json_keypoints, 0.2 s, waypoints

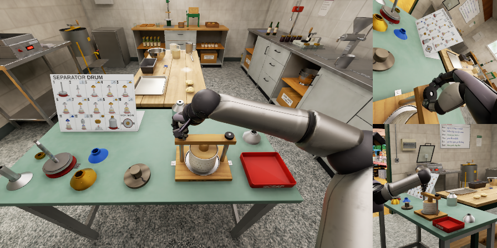R 480 50 191, 0 0 -100, 78 62 0, 27, tips 11 18 104, 20 58 105, 6 59 105, -9 36 47. Base. Camera 127 12 554, 75 4 -66, 5 -100 1
{"arm": {"points": [480.4, 49.7, 310.8, 461.9, 34.8, 190.8, 498.8, 64.3, 190.7], "thumb": [11.1, 18.5, 104.3], "index": [19.5, 57.7, 105.3], "middle": [5.9, 58.9, 105.1], "ring": [-8.7, 36.4, 46.9]}, "base": [0.0, 0.0, 0.000]}

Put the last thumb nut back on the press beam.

{"arm": {"points": [480.2, 49.0, 310.7, 467.0, 39.2, 190.7, 493.5, 58.3, 190.7], "thumb": [12.6, 30.0, 102.3], "index": [18.7, 53.8, 104.5], "middle": [4.8, 50.8, 102.0], "ring": [-9.0, 35.6, 47.7]}, "base": [-0.3, 0.2, 0.000]}
